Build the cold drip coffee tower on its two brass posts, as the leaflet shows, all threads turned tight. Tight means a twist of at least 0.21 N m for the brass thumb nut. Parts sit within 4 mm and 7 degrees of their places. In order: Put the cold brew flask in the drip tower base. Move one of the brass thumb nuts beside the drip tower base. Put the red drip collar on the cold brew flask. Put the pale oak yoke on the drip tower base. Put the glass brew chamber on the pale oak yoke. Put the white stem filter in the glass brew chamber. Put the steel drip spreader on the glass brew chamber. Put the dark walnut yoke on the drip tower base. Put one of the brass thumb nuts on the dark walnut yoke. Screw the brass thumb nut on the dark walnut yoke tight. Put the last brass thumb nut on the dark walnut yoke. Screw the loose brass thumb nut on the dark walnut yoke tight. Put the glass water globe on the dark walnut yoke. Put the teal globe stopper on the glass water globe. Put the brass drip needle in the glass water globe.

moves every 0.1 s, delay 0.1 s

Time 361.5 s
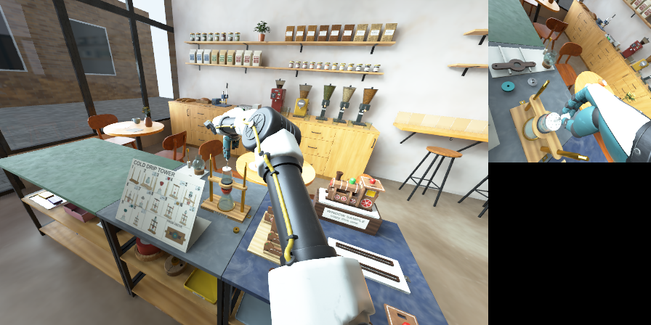C526 R485585440500600500481500598005t515535624i523554625m507556625r490543556l478542551e514527338 E443523

Rt500509497
R501498496
hold
Ri499496499m500495498
hold
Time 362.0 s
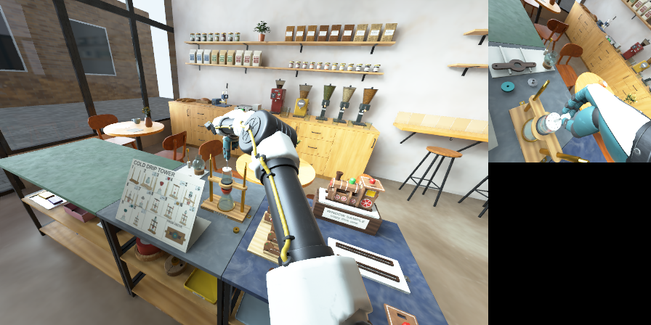C526 R485586441500600500480500598006t515534624i523554625m506555625r490543556l478542551e513528339 E443523

hold
R501499496
R501501495502500499500
R501502494503500498500
R501502494503500498500
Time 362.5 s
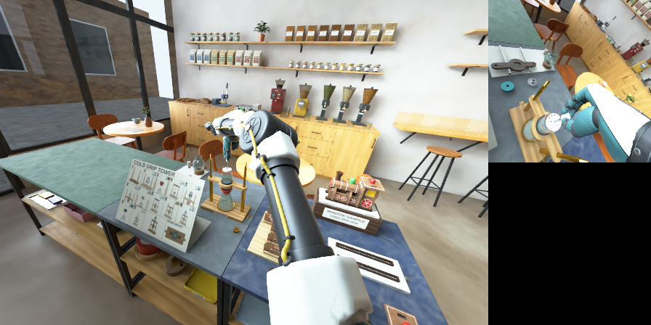C526 R485586441501600501480499598006t515535624i523555625m506556625r490543556l478542551e515528339 E443523

R501502495
R500503496
R500504497
R501505497
R501503497
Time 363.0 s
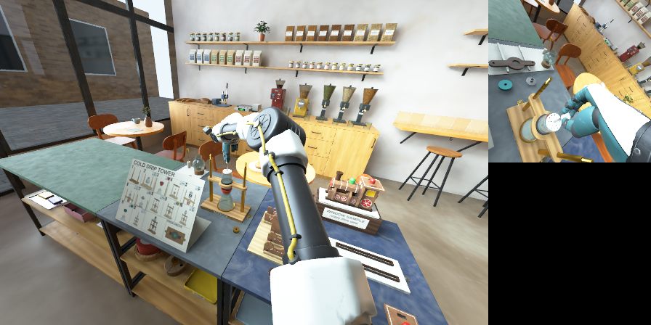C526 R485589440502600504480497598006t515535624i523555625m506556625r490543556l478542551e518527339 E443523

hold
hold
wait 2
R501498496
R502498495
R502498494
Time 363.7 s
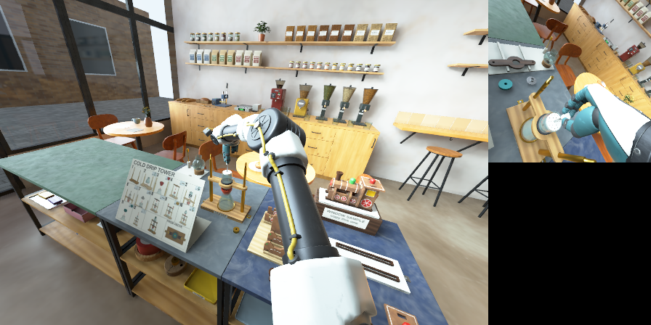C526 R485590440502600504480497598006t515535624i523555625m506556625r490543556l478542551e518527339 E443523

hold
hold
hold
hold
R501505497
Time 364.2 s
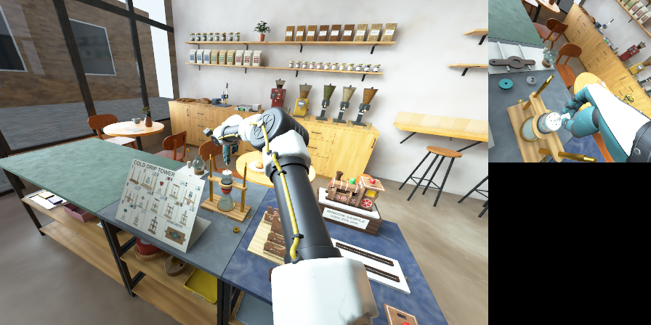C526 R485590440502600504480497598006t515535624i523555625m506556625r490543556l478542551e519527339 E443523

R501513497t499509498i499495498m500494497
R501521497
R501523497
R501523497
R501519497
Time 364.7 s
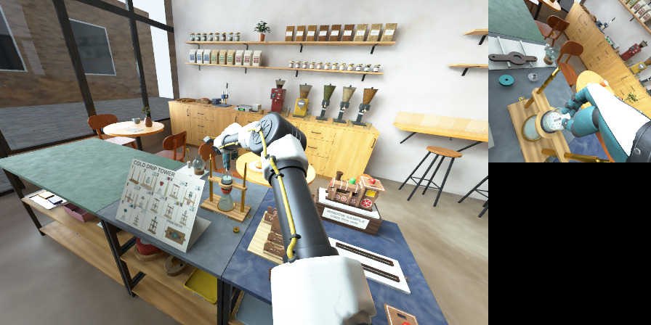C526 R485600440502600503480497598006t514534624i524554625m506556625r490543556l478542551e519530340 E443523

R501515496
R501509496t500508498i499497499m500496498
R501504497t500503499i500499499m500498499
R500499497t500499500i500501500m500501500
R500497496t500497500i500503500m500503500
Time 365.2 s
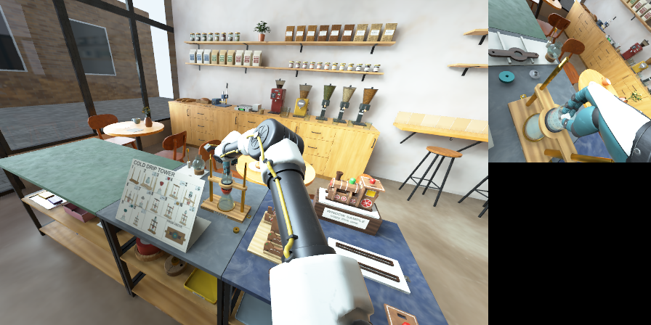C526 R485606440502600504480497598007t514534624i524554625m506556625r490543556l478542551e519533341 E443523

R500496496t500499500i500501500m500501500
R501495497t500497500i500502500m500503500
R501494497t500495500i500503500m500504500
R501492496t500495500i500504500m500504500
R501492496t500495500i500502500m500502500
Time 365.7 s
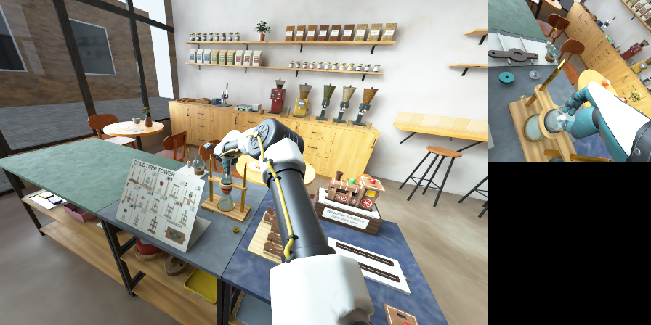C526 R485605440502600504480497598014t514530624i524558625m506560625r490543556l478542551e519532341 E443523

Rt500498500
hold
Rt500501500
hold
R501496497t500501500i500502500m500501500r500499501l500500501
R501487496t501502500i500503500r500498504
R500476496t501496500i500509500m500507500r500499503l501498505
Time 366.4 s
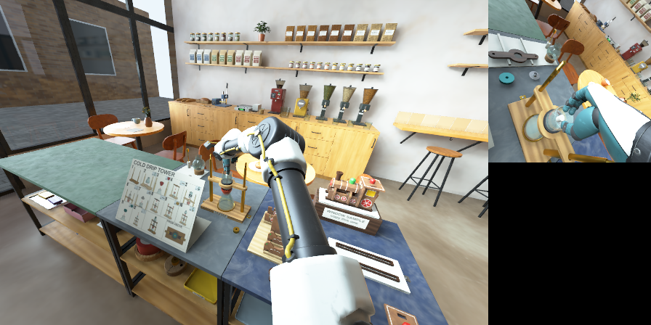C526 R485603440502600504480497598018t514528624i524560625m506562625r490543556l478542551e519532341 E443523

R501465492500502500500t501489500i500514500m500513500r500499506l501499503
R502458488500504500500m500512500l501497504
R504452484500505501500r500500502l501498503
R504450482499505501500r500500502
R504455483499504500500r500500502l500500502
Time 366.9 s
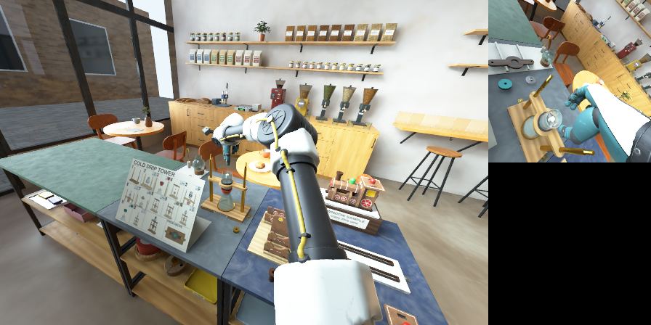C526 R486586437502600504484497599041t515519624i524574625m506575625r490541563l479538557e524523337 E443523

R502466487500503499500
R501482492500502500500r500500502
Rl500501501
hold
Rr500499501
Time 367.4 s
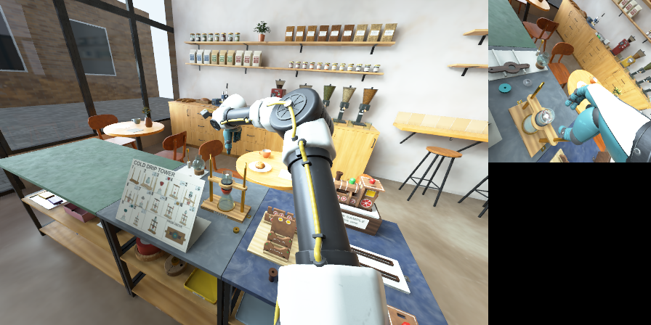C526 R486572432502600503489497599043t515518624i524575625m506575625r490541565l478538559e528517334 E443523

hold
Rl501500500
B501500500
B504500499
B509500498
B514499496
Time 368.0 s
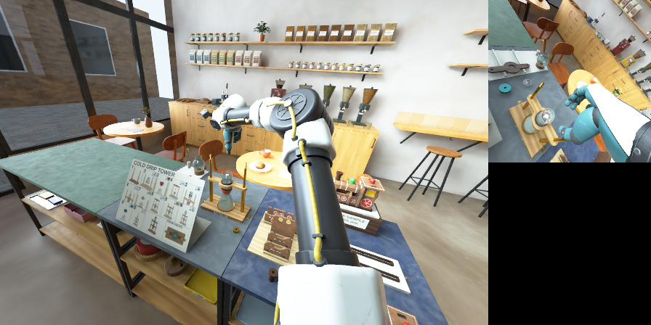C526 R486572432501600503489497599043t515518624i524575625m506575625r490540566l479539559e528517334 E443523

B519499495
B523499494
B528499493
B532499492
B535499491
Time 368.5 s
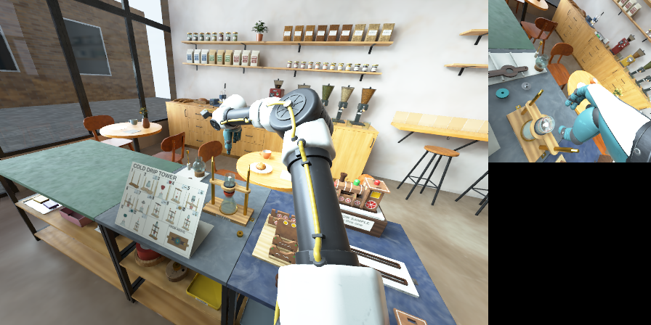C526 R486572432501600503489497599043t515518624i524575625m506575625r490540566l479539559e527517334 E443523

B539499490
B542499490
B545499489
B546498488
B549498488
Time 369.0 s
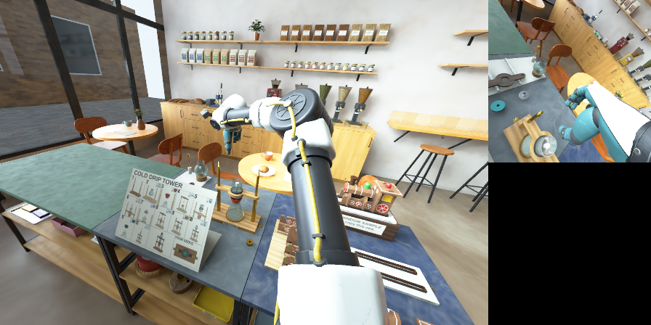C526 R486572432502600503489497599043t515518624i524575625m506575625r490540566l479539559e528517334 E443523

R501498498 B550498487
B552498487
B552498487
B551498487
B552498487
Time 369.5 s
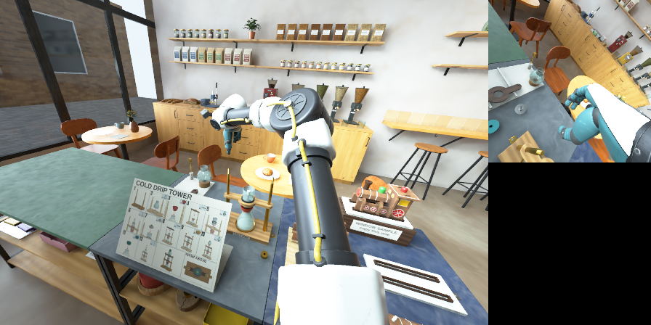C526 R486572432502600503489497599043t515518624i524575625m506575625r490540566l479539559e528517334 E443523

B550498487
B549498487
B548498488
B545499489
B544499489
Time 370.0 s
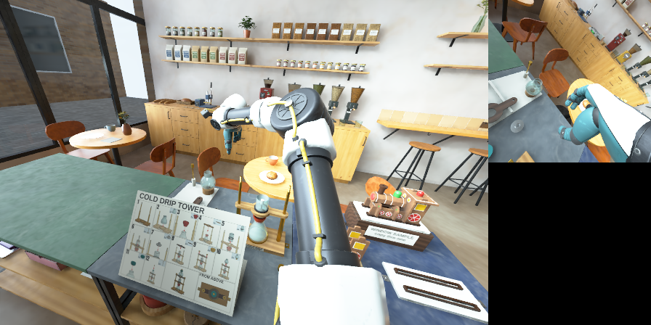C526 R487572432502600503489497599043t515518624i524575625m506575625r490540566l479539559e529517333 E443523

B540499490
B536498491
B533498492
B529499493
B524500494
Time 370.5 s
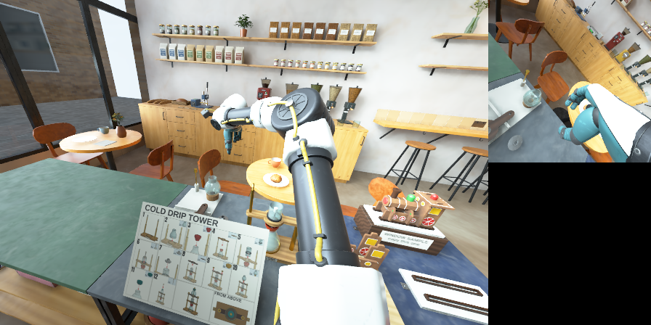C526 R487572432502600503489497599043t515518624i524575625m506575625r490540566l479539559e529517333 E443523

B519500495
B515499496
B511499497
hold
hold
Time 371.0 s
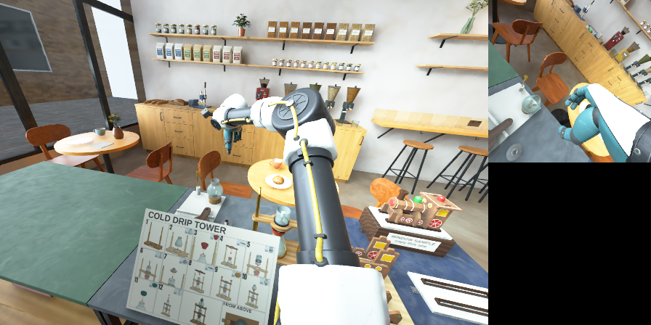C526 R487572432502600503489497599043t515518624i524575625m506575625r490540566l479539559e529517334 E443523

hold
hold
hold
hold
hold
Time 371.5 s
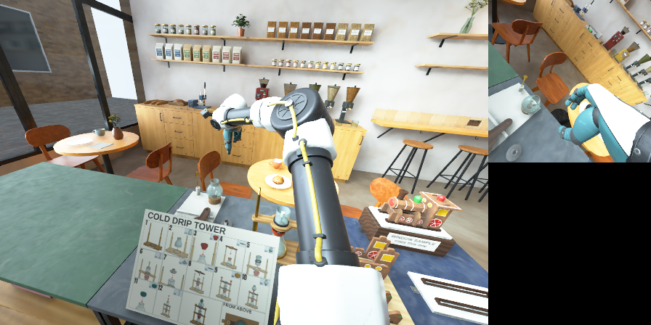C526 R486572432502600503489497599043t515518624i524575625m506575625r490540566l479539559e528517334 E443523

hold
hold
hold
hold
R501507495500501500500
